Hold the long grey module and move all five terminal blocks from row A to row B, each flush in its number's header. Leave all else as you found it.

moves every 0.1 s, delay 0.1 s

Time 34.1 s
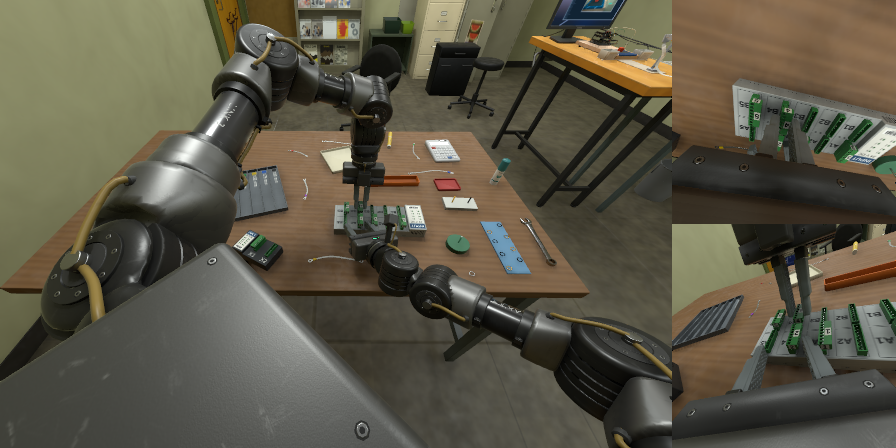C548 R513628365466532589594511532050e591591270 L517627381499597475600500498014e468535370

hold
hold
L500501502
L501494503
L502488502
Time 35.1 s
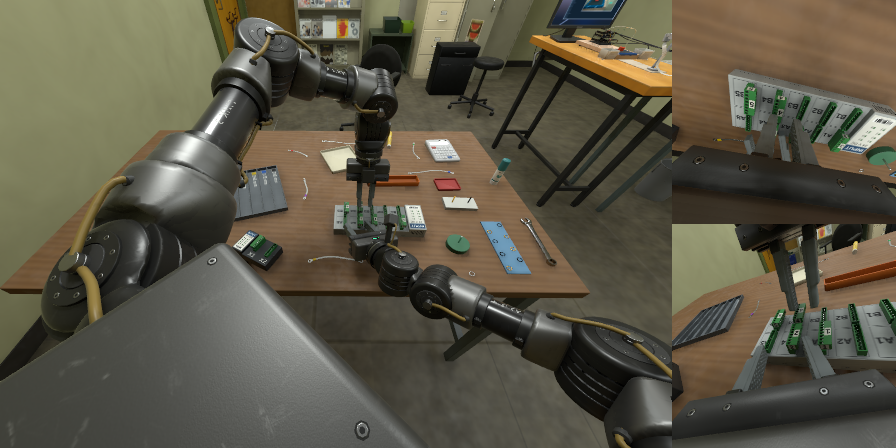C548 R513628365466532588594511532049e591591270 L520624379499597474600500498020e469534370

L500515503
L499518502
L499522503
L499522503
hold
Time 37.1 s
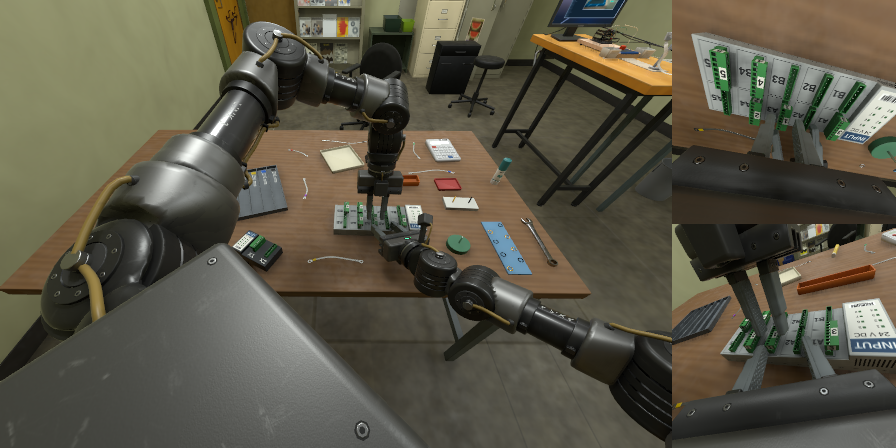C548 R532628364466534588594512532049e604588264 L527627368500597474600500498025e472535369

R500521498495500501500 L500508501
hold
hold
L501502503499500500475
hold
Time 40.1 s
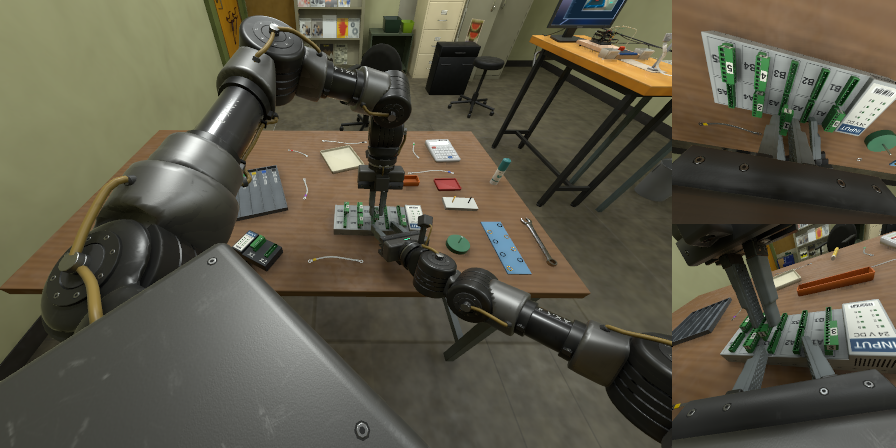C548 R532628365466532588594511532049e604588264 L527621369500597474600500498014e472532369

L509503507
L518503512
L532503519
L540503523
L541503524501500500500
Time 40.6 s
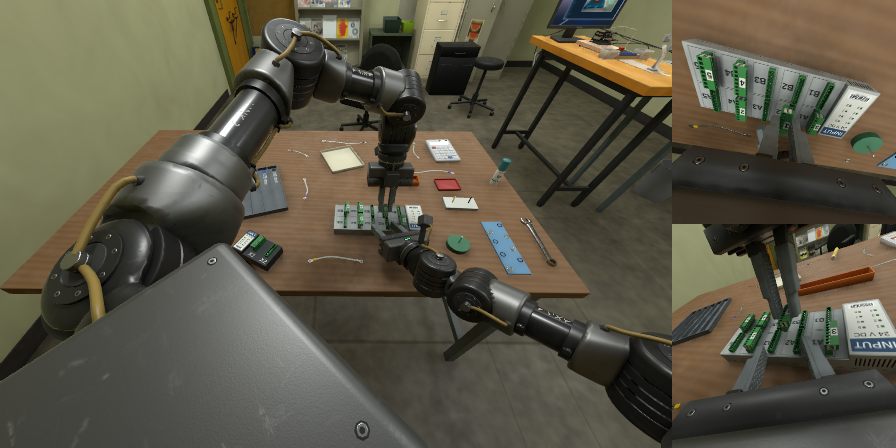C548 R532628364466532588594511532049e604588264 L538622375500596474600500498014e486534366

L535504521
L521510514
L508514507501500500500
L501512503
hold
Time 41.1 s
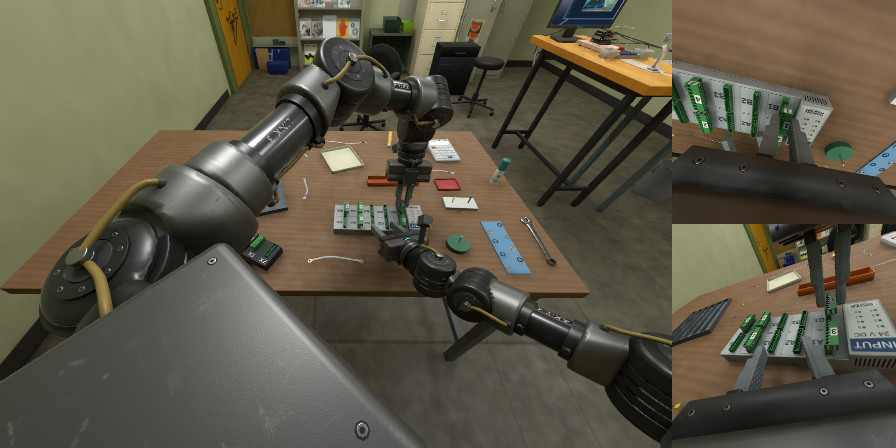C548 R532628364466532588594511532049e604588264 L547625380500597475600500498014e499538361

hold
hold
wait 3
L501503503
L501504503
L501507503
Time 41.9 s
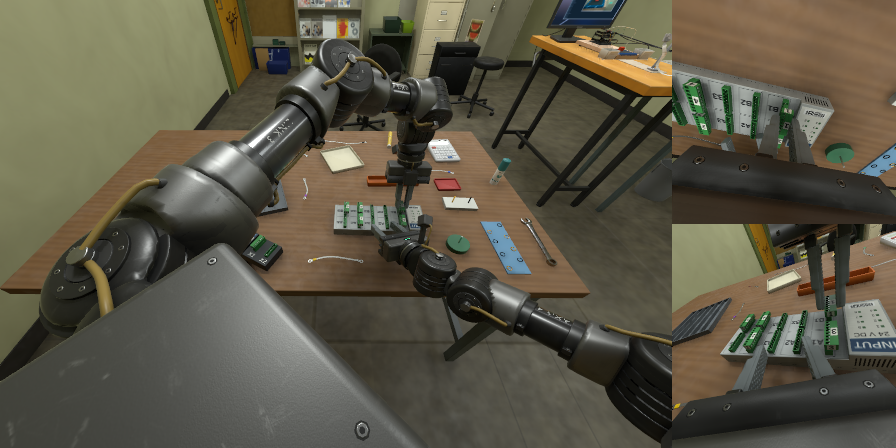C548 R532628364466532588594511532049e604588264 L547626380500597475600500498014e499539361

L501509503499500500500
L501511503
L501514503
L501514503
hold
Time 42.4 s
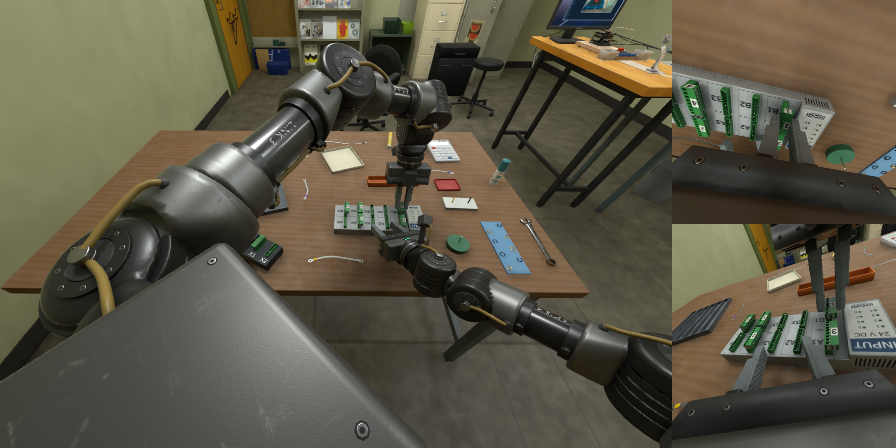C548 R532628365466532588594511532050e604589265 L547627381500597475600500498014e501540362

hold
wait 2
L501507503
L501503503500500500510
L501502503500500500506
hold
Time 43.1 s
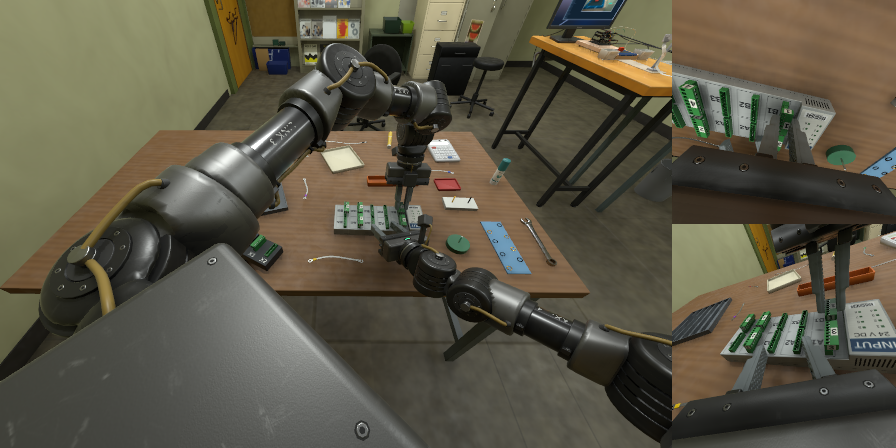C548 R532628364466532588594511532049e604588264 L547627380499597475600500498014e500540361

hold
L500501502
L501495502
L502489502
L506490498499500500500
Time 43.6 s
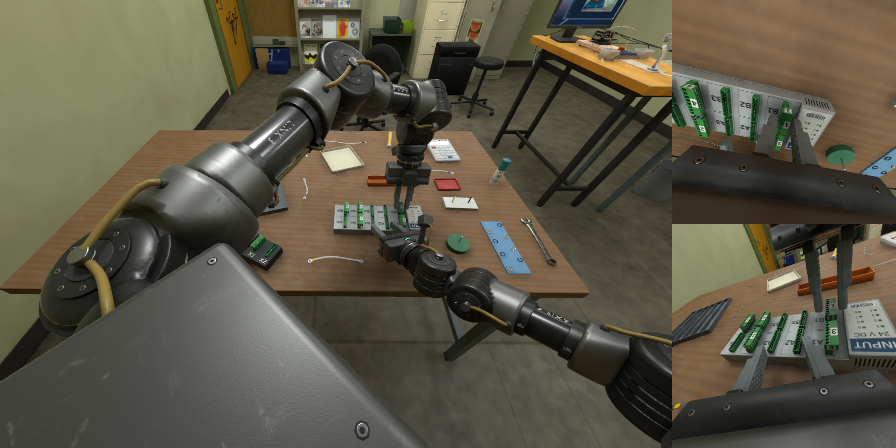C548 R532628364466532588594511532049e604588264 L547625380500597475600500498020e500538361

L510497495e507494495
L508506496
L504511500
L501514502
L500515503
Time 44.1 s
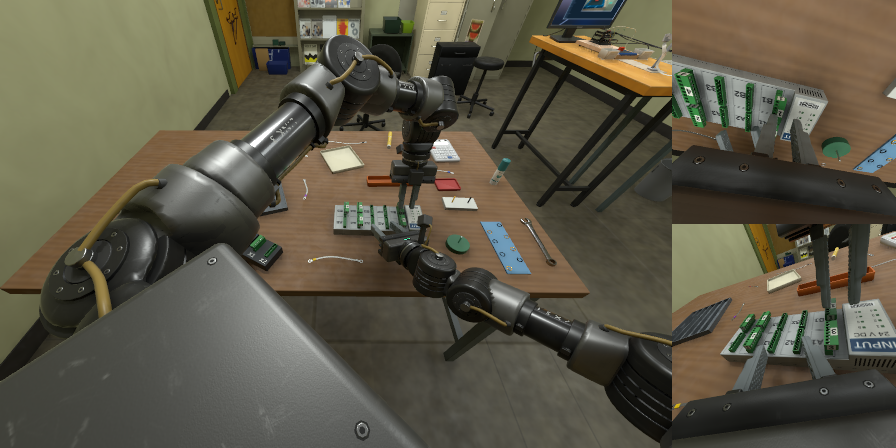C548 R532628364466532588594511532049e604588264 L550625378500597474600500498020e502538360

L500519503
L500524502
L500524502
hold
hold
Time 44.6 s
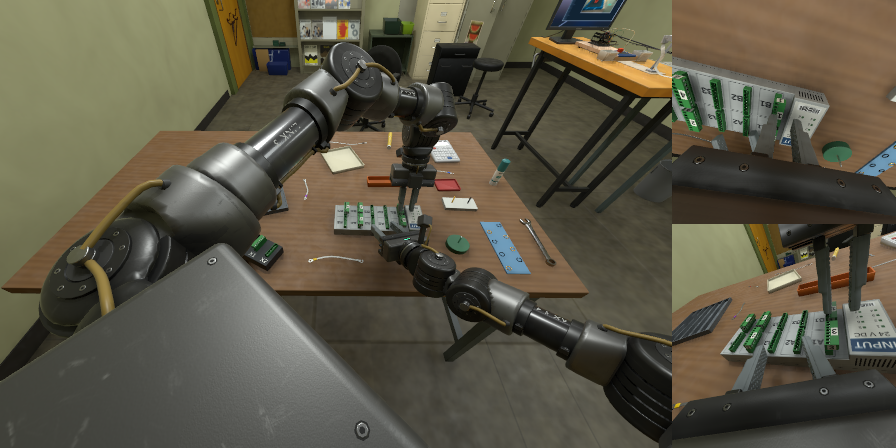C548 R532629365466532588594511532050e604589265 L550626379499597475600500498020e503539360

R501514499494500501500 L500507503
R501506499496500500500 L500495501
R502492499497500499500 L498490494
R499479499498500499500 L495488485499500499503
R483477500 L493493479
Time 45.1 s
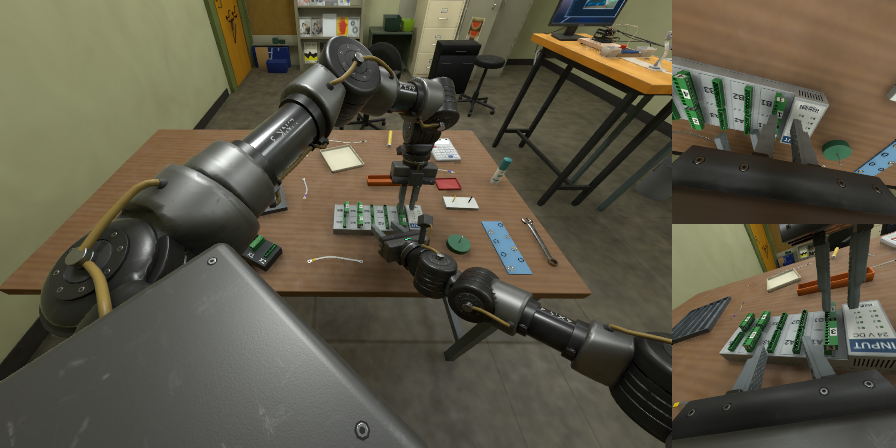C548 R532626363467534588594509532050e605585263 L549624376499597474600500498020e498535359

R470491500 L494497481500500500505
R476509501 L495503486
R491519501 L496506490
R500521500499501501500 L499509494
R500519498498500502500 L500510497
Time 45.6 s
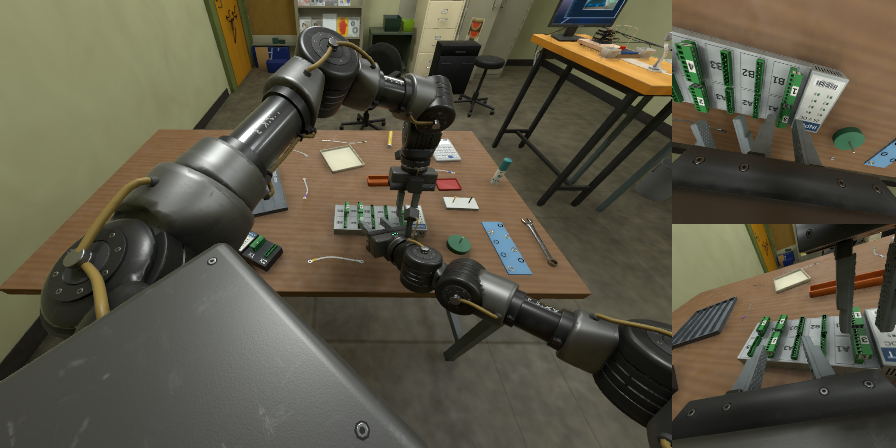C548 R524627363467535588594510532050e599588266 L547624368499596474600500498025e493535362

R500516499497500502500 L500511499
R500520499496500502500 L499512500
R500521499
L501505503
hold
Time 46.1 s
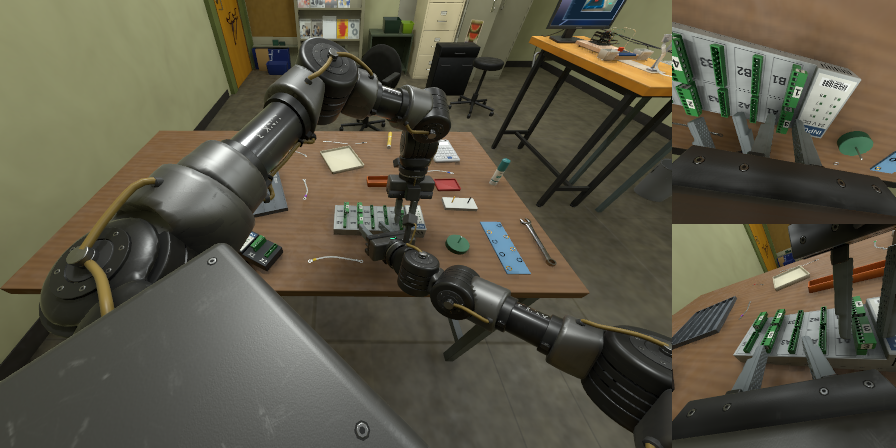C548 R524629365466533588594512531049e598590267 L547628368499597474600500498025e493539364

L500502503500500500475
hold
hold
hold
hold
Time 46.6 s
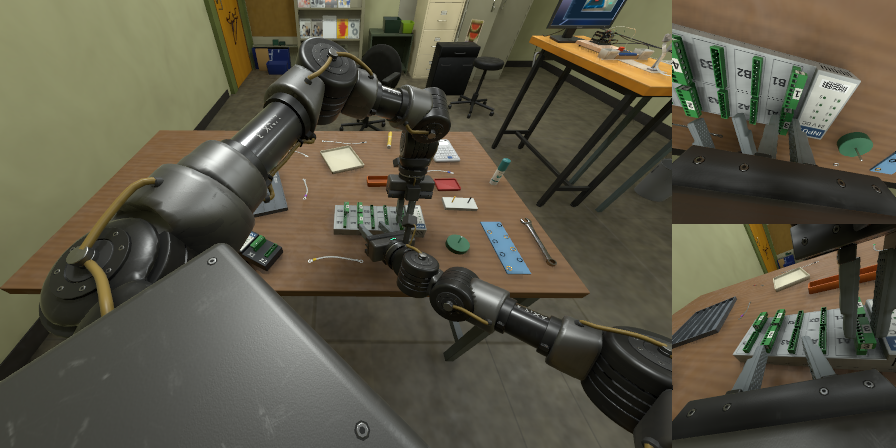C548 R524628365467532589594511531050e598590267 L547628368499597474600500498014e493538364

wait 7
L500501503
L500499503
L500494503
L500489502
L500483503
L501478503
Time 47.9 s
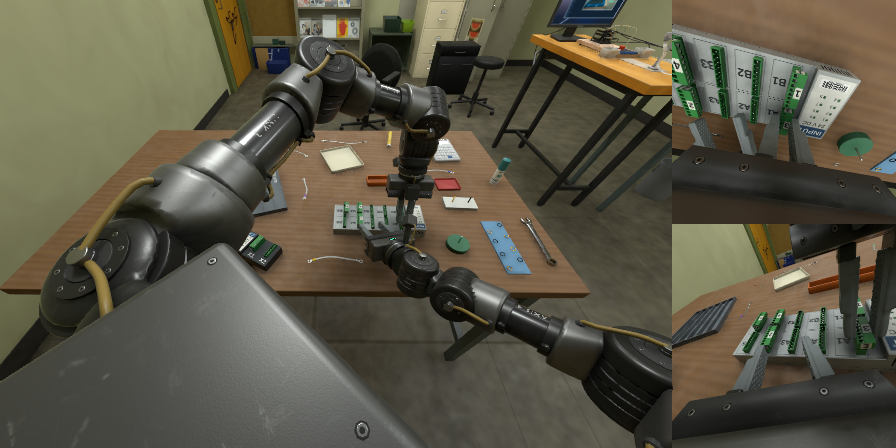C548 R523628364466532589594512531049e598590266 L546627368499597475600500498014e492537363

L501480502
hold
hold
hold
hold
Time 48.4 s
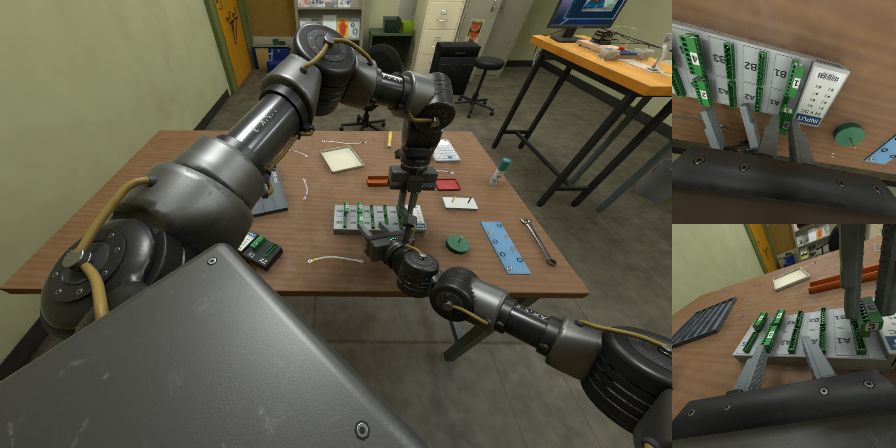C548 R523628364466532589594511531049e598590267 L546622368499597474600500498014e492534363

hold
hold
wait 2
L500502502
hold
hold
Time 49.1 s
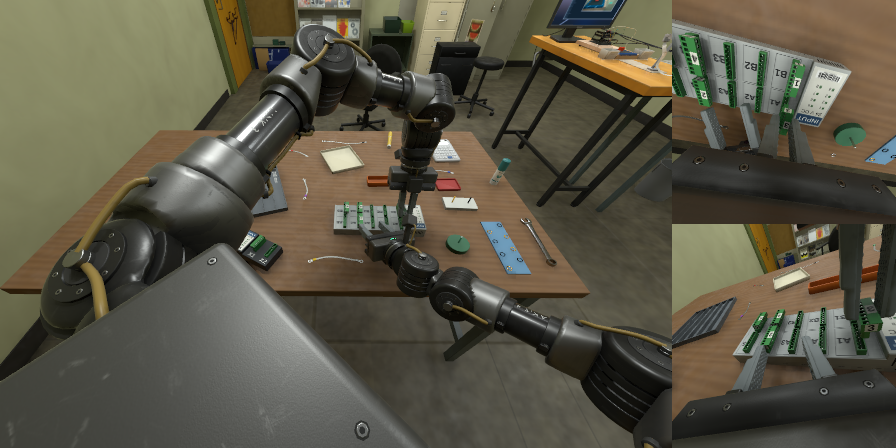C548 R524628365467532589594511532050e598590267 L546622368499597474600500498014e492534364

L493502507
L484502513
L471502522
L463503528
L462504529500500500500
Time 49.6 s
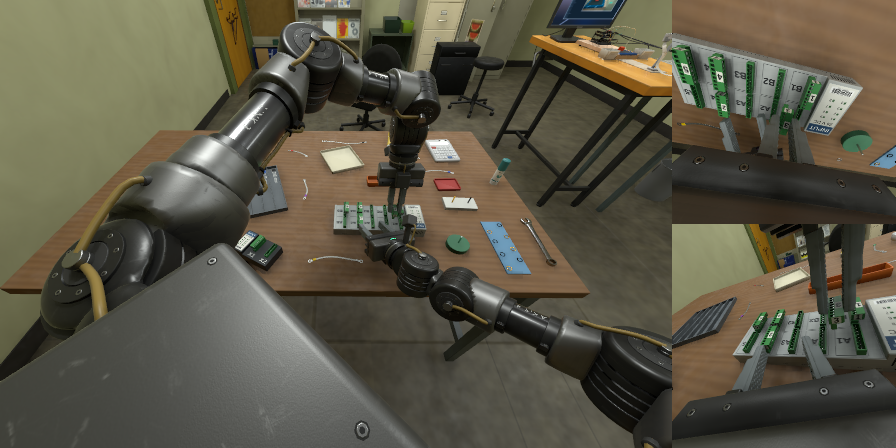C548 R524628365466532589594511532050e598590267 L536622375499597474600500498014e484534366

L469504524501500500500
L482508515
L494512507
L500511503e501502500
hold
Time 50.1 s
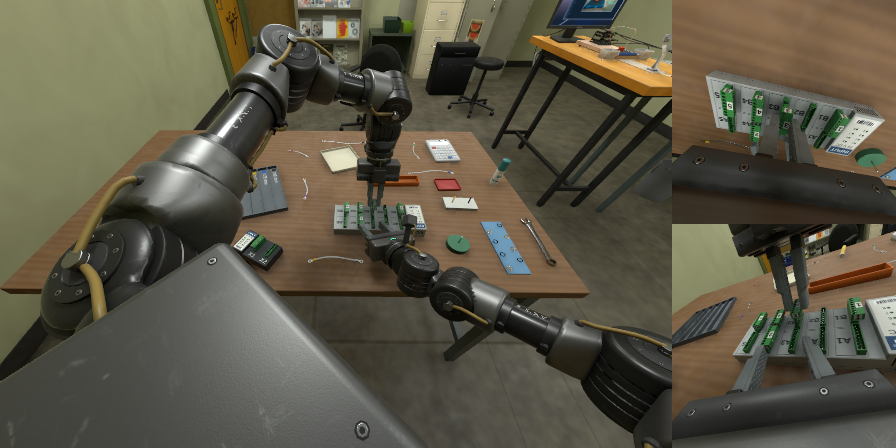C548 R524628365467532589594511531049e598590267 L527625381499597475600500498014e477535368

hold
hold
hold
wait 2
L501503502
L501504502
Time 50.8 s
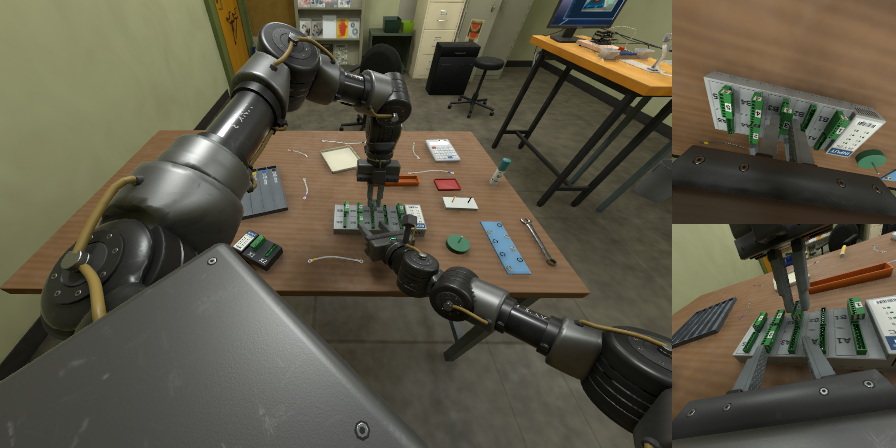C548 R524628365467532589594511531050e598590267 L527625381499597475600500498014e477535368

L500507502
L500510503
L501512503
L501513503499500500500
L501513503
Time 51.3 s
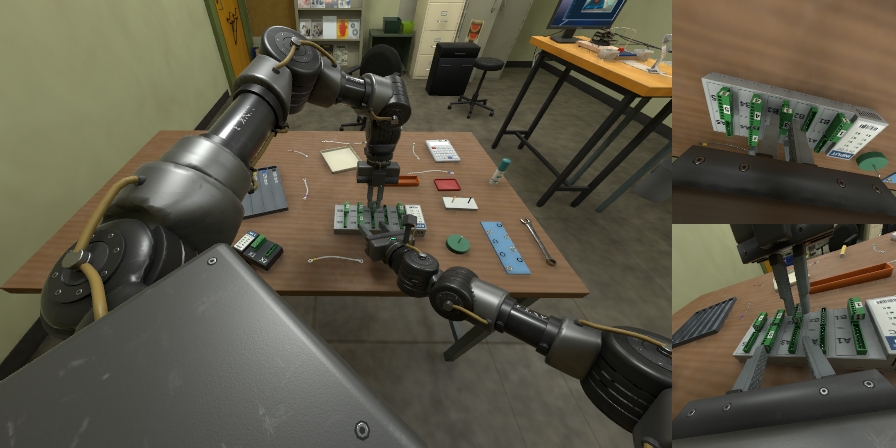C548 R524628365467532589594511531050e598590268 L527627382499597475600500498014e479536369

hold
L500512503
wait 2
L500507503
L500503503500500500510
L500503503500500500506
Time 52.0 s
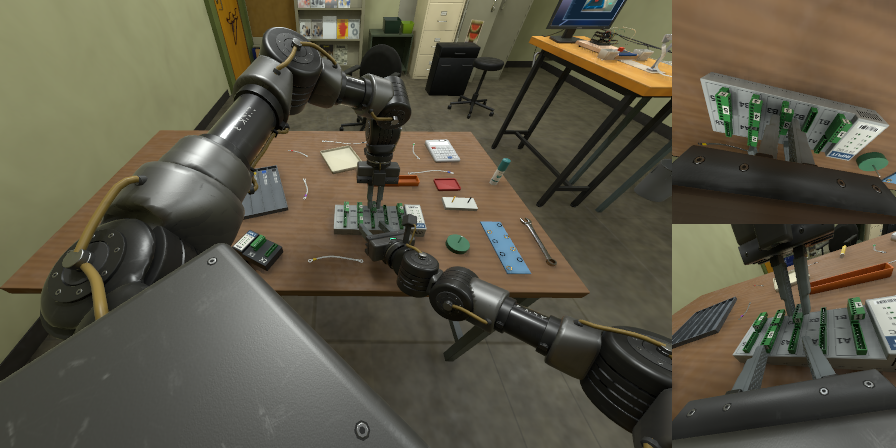C548 R524628365466532589594511532050e598590267 L527627381499597475600500498014e478536368

hold
hold
L501501502
L501494502
L502488501
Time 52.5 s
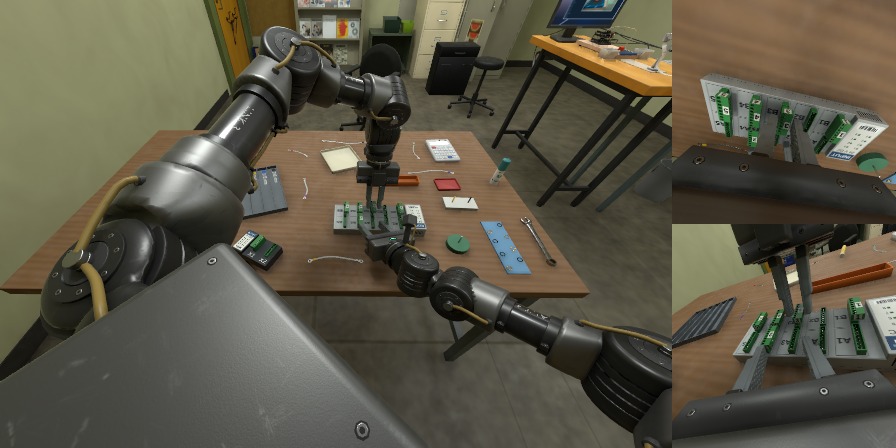C548 R524628365466532589594511532050e598590267 L527626381499597475600500499020e478535368

L506490499
L509497496499500500500
L507506497
L504511500
L501514502499500500500
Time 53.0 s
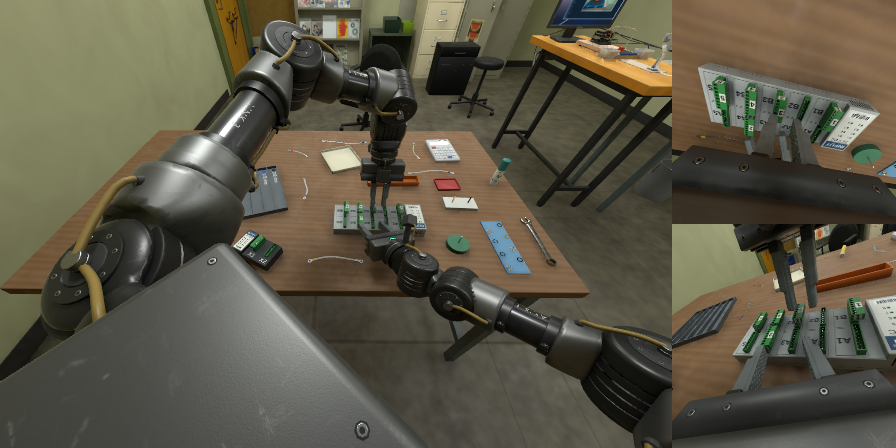C548 R523628365466532589594511532050e598590267 L529624379499597474600500499020e479535368

L501515502
L500518502
L500522502
L500522503
hold
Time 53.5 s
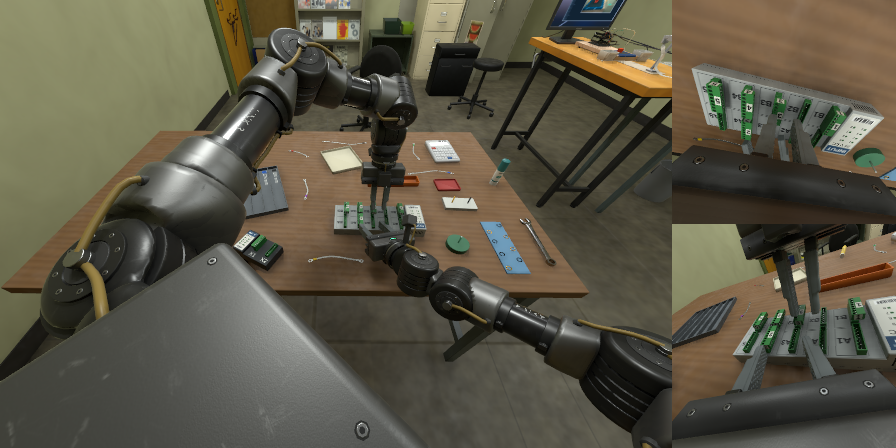C548 R524629365466532589594511532050e598590268 L530626380499597475600501499021e481536369

hold
R500521499 L500506502
R500521499493499501500 L497495500
L484490490
L470489480500500499505e456488507
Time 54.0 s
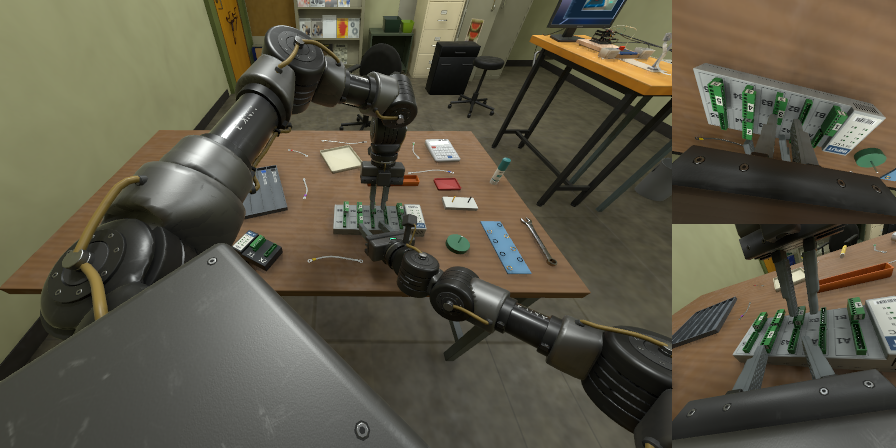C548 R523628364466532589594511532049e598590267 L527624377499597474600501498020e476534368

L467497478e457492506
L475505484499500499500
L487511492
L496513499
L500513502
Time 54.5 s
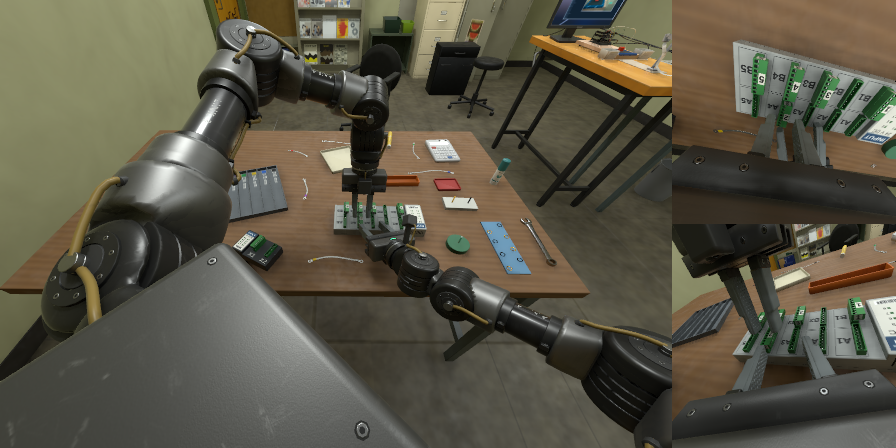C548 R524628365466532589594511532049e598590267 L517625369500597474600499499025e462534370

L500512503
L500508502
L500505502
hold
L501502503500500500475
hold
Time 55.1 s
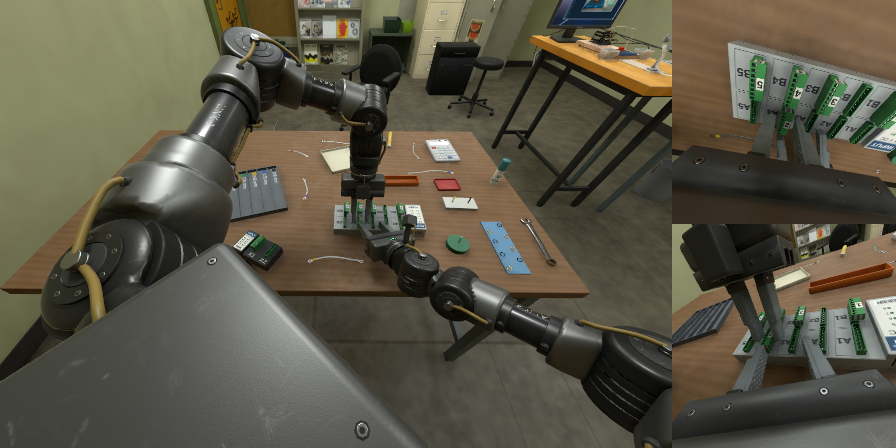C548 R524628365466532589594511532050e598590267 L516628369500597474600500499025e462536371

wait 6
L501502503
hold
hold
L501501503
L501499503
L501494502
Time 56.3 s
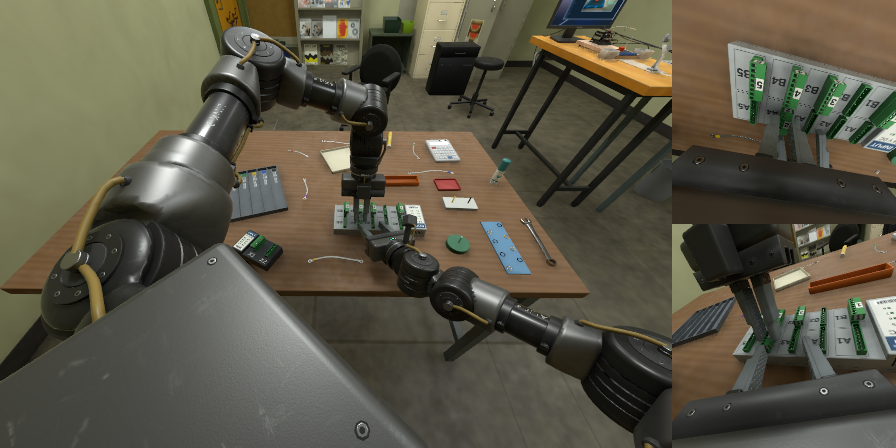C548 R524628365466532589594511532050e598590267 L517628369500597474600500499014e463536371

L501489502
L501483502
R500521499 L501478503
L501481502
hold
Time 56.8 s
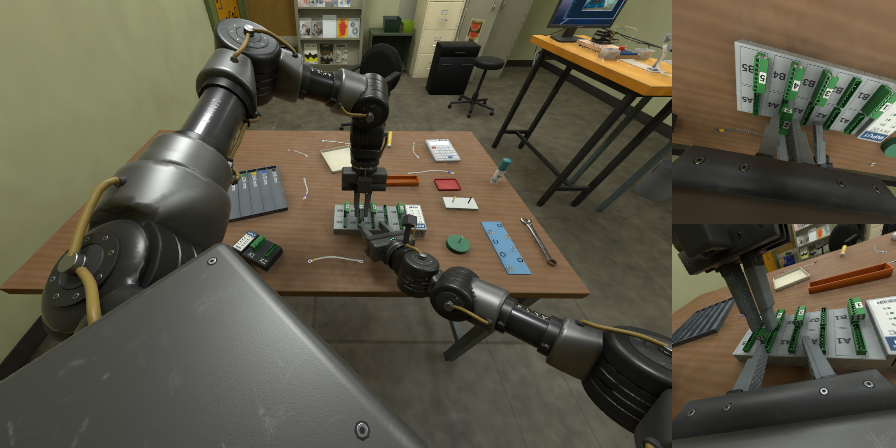C548 R524629365466532589594511532050e598590268 L517621369501597475600499499014e461532371

hold
R500521499 L500504504499500501500
hold
hold
L508503507
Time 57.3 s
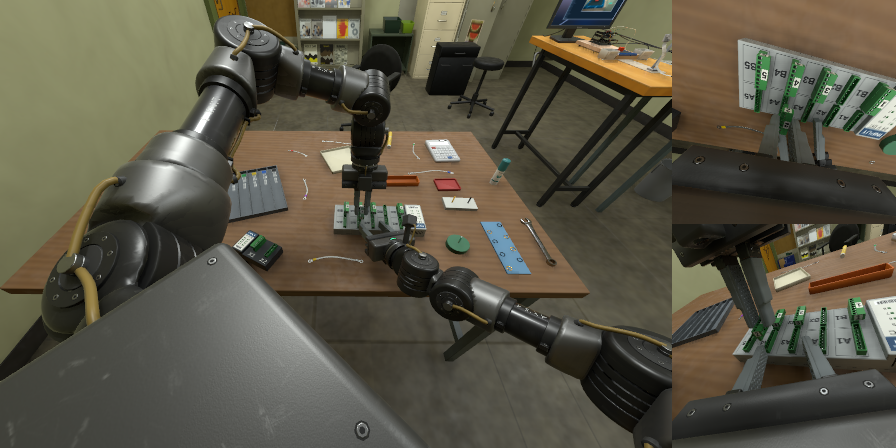C548 R524628365466532589594511532050e598590267 L517621369500597474600500499014e462532370

L518503512
L532503519
L541503524
L541504524501500500500
L535505521502500500500
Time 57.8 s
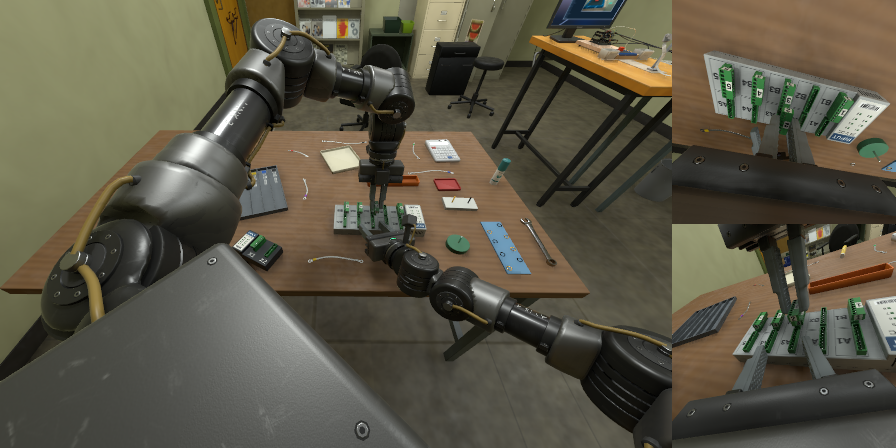C548 R523628365466532589594511532049e598590267 L532622378499597474600500498014e481534367

L521509514
L508513507
hold
L500506503
hold
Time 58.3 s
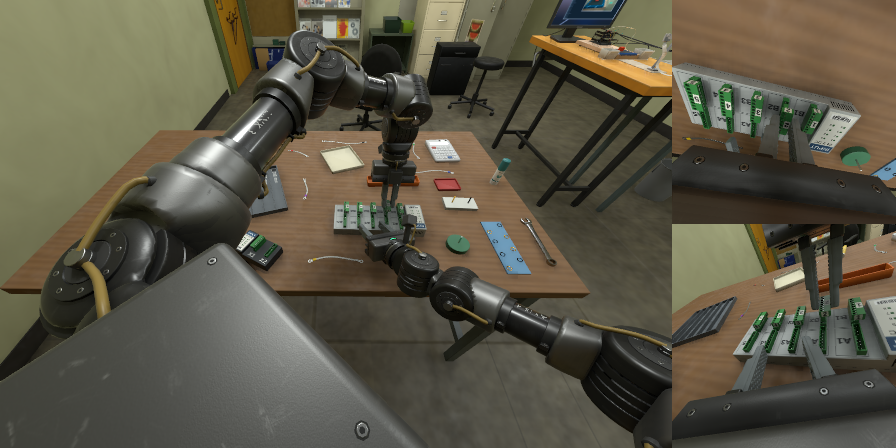C548 R524628365466532589594511532050e598590267 L537625381499597476600500499014e488537366

hold
L500502503
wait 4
L500504503
L500507503499501499500
L500510503
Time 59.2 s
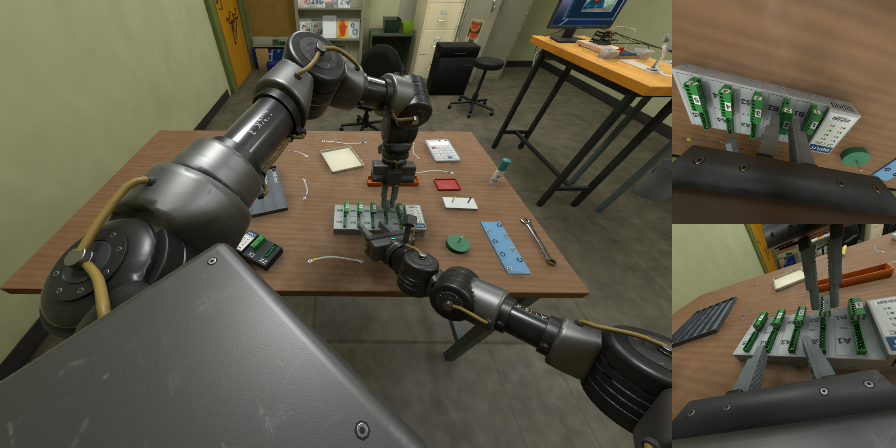C548 R524628365466532589594511532050e598590267 L537626381500597475600500498014e488537366

L501512503
L501513503500500501500
L501513503
hold
L500512503
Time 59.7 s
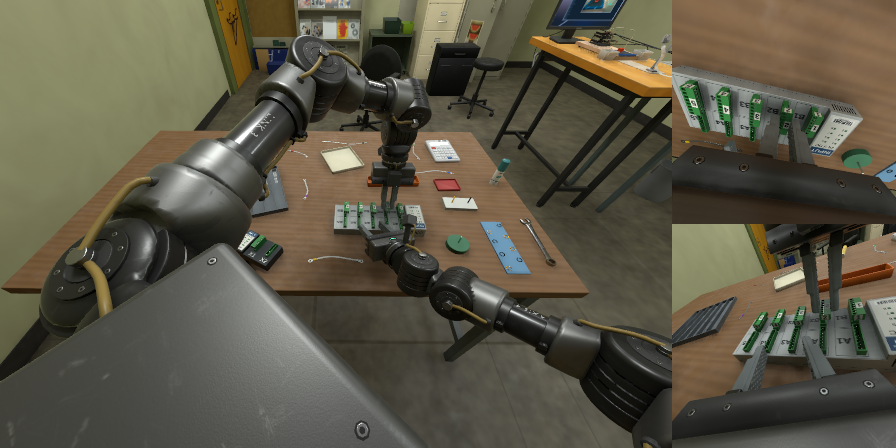C548 R524629365466532589594511532050e598590268 L537627381499597475600500498014e489538366

hold
hold
L500507503
L500503503499500500510
L500502503499500500506
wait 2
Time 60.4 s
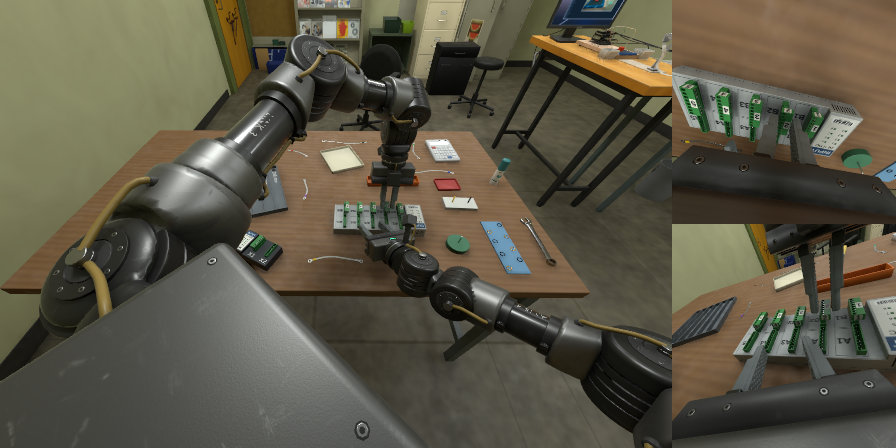C548 R523628365466532589594511532050e598590267 L537627381499597475600500498024e488538366

L501501502
L501495503
L501489502
L505491499
L510497496499500500500
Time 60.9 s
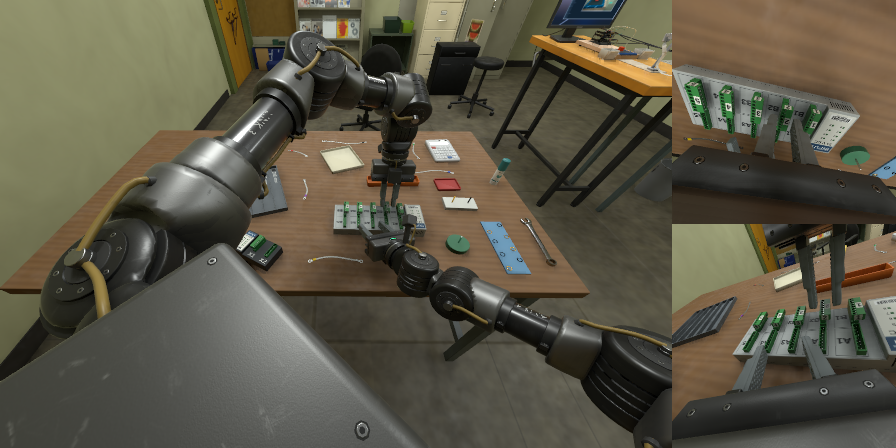C548 R524628365466532589594511532050e598590267 L537623381499597475600500498020e488536365

L509506497
L504511500
L500514502
L500515503e500505501
L500518503
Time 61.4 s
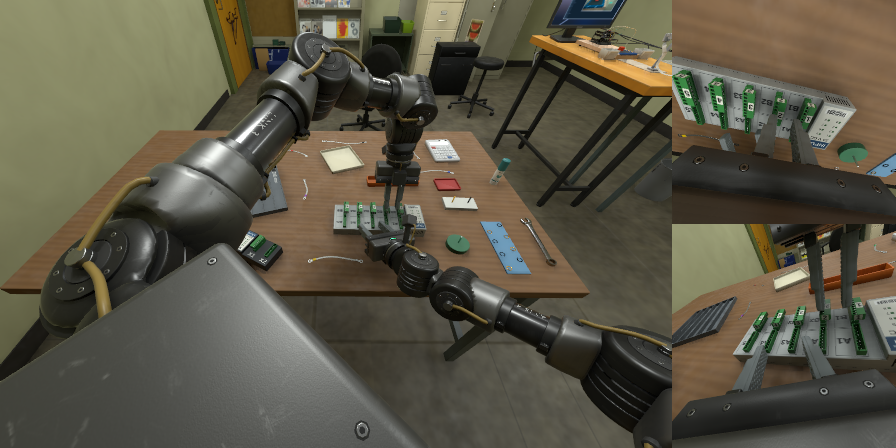C548 R524629365466532589594511532050e598590267 L540625379500597474600500498020e490537365

L500523503
L500523503
hold
L500519503
hold
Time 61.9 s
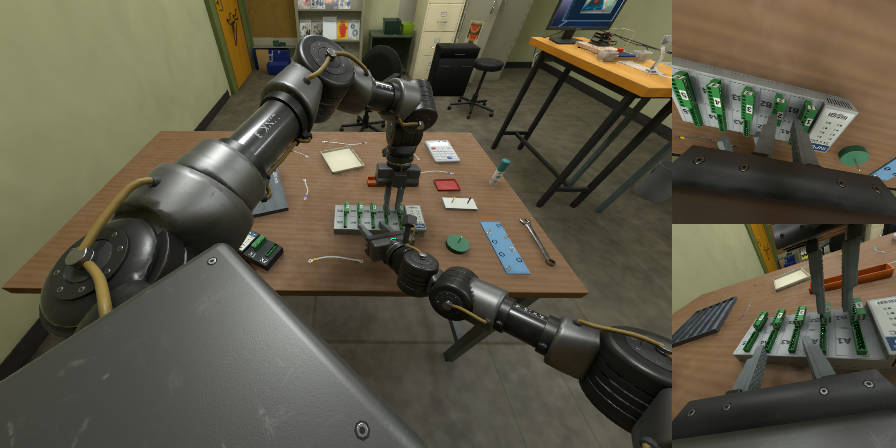C548 R524629366466532589594511532050e598590268 L540627380499597475600501498020e492538365

hold
R500513499494500500500 L500511503
R501503500496500499500 L499502503499500499509
R501489500497500500500 L498485503
R503473499498500501514 L497467502500500499538
R504459487e519472499 L494454498
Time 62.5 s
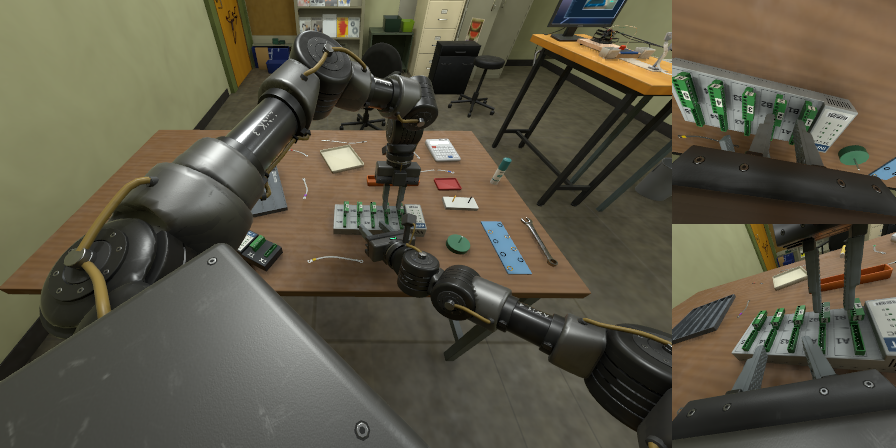C548 R523626363467534588594510532050e600586266 L539622378499597474600501498036e489532363

R507457475499500500520 L491454495500500499527
R509464475500500500500 L492464497
R507478483 L495478499
R504490492 L497491501
hold
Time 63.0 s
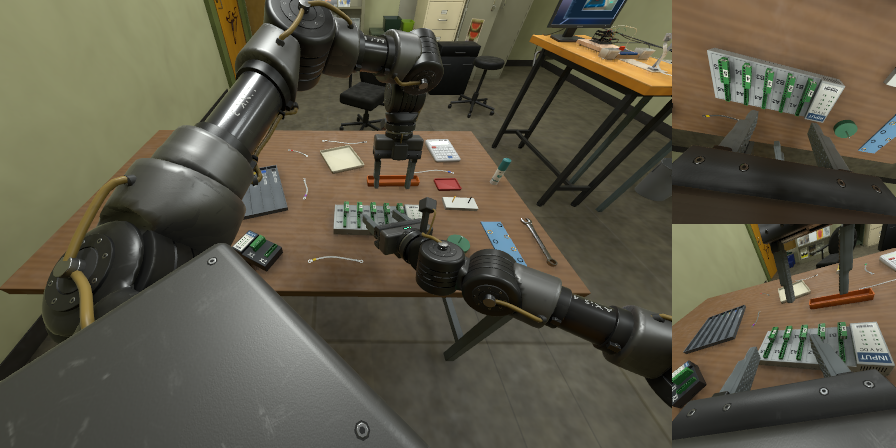C548 R527609355467534588594510532070e610576264 L536604378500597474600499498070e484523362

hold
hold
hold
hold
hold
hold
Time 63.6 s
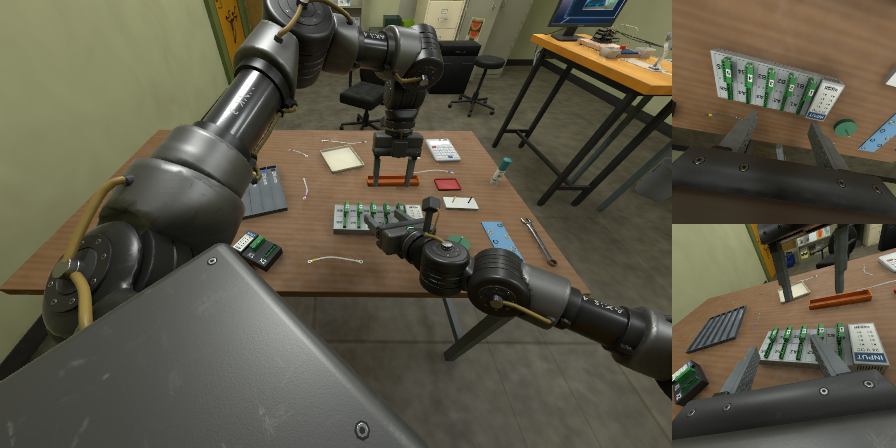C548 R527608354466534588594510532070e610576264 L535604378500597474600500498070e484523362

L500499499
L500499497
L500499497
hold
hold
hold
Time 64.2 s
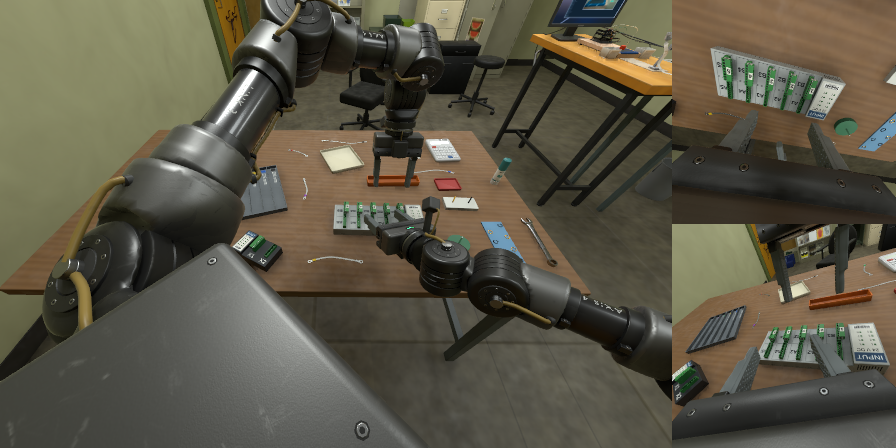C548 R527608354466534588594510532070e610576264 L535604377500597474600500498070e484523362

L500500500
hold
hold
hold
hold
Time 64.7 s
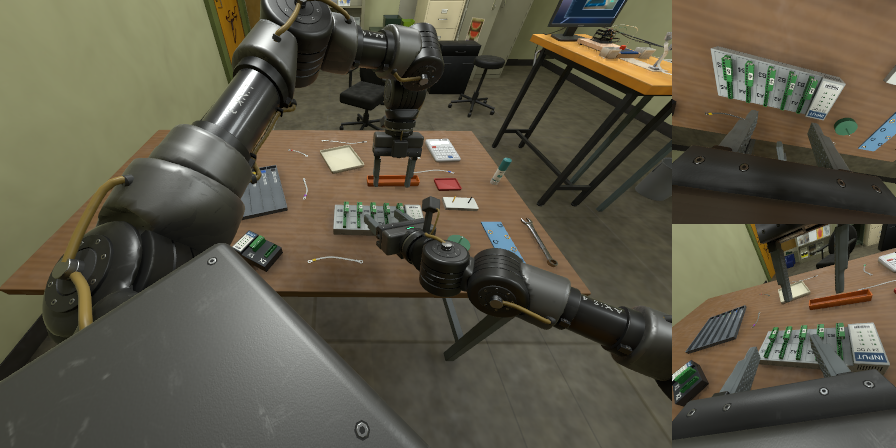C548 R527608354466534588594510532070e610576264 L535604377500597474600500498070e483523362

hold
hold
hold
hold
hold
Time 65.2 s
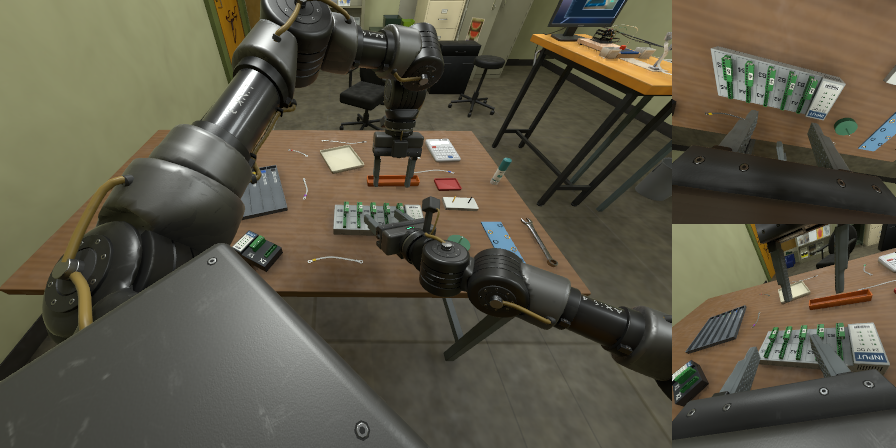C548 R527608354466534588594510532070e610576264 L535604377500597474600500498070e483523362

done
